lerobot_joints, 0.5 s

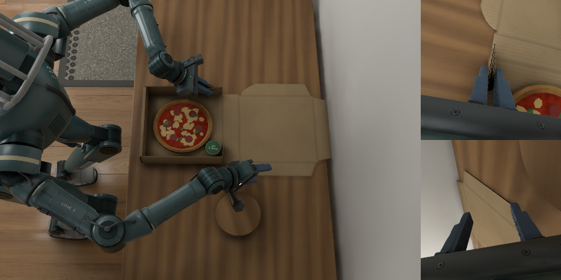R joints 90 36 -92 69 -100 38 105, 723 -175 55, 71 33 -62, -57 -25 -78, 58. L joints 89 36 -89 107 -131 78 75, 568 117 42, 68 0 -74, 0 -100 0, 10. Torso joints 259. Base. Camera 571 -728 1586, 0 40 -92, 100 0 0
{"right_j1.pos": 89.8, "right_j2.pos": 35.5, "right_j3.pos": -91.6, "right_j4.pos": 69.0, "right_j5.pos": -100.5, "right_j6.pos": 37.6, "right_j7.pos": 104.5, "right_grip.pos": 53, "left_j1.pos": 89.3, "left_j2.pos": 36.0, "left_j3.pos": -88.9, "left_j4.pos": 107.4, "left_j5.pos": -131.3, "left_j6.pos": 78.0, "left_j7.pos": 75.4, "left_grip.pos": 9, "t1.pos": 258.5, "forward.pos": 0.0, "left.pos": 0.0, "turn_left.pos": 0.0}

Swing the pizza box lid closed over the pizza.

{"right_j1.pos": 89.8, "right_j2.pos": 34.5, "right_j3.pos": -91.7, "right_j4.pos": 67.7, "right_j5.pos": -99.6, "right_j6.pos": 38.8, "right_j7.pos": 103.6, "right_grip.pos": 53, "left_j1.pos": 87.5, "left_j2.pos": 37.7, "left_j3.pos": -87.0, "left_j4.pos": 108.5, "left_j5.pos": -132.1, "left_j6.pos": 77.3, "left_j7.pos": 81.4, "left_grip.pos": 0, "t1.pos": 258.5, "forward.pos": 0.0, "left.pos": 0.0, "turn_left.pos": 0.0}
